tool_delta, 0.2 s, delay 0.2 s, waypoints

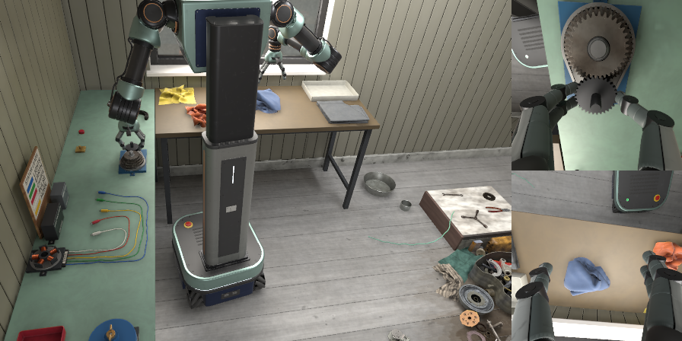R 148 852 1869, 0 100 0, -93 0 -37, 126, tips 0 -75 146, 12 74 147, -12 74 147. L -482 1062 1487, 1 100 0, -98 1 -19, 50, tips 0 34 145, 12 -33 147, -12 -33 146. Base. Camera 1123, 5 61 79, 100 -8 0

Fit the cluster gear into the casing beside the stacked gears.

R499501500 L501500490500500500508t500504500i500495500m500495500 B499500500
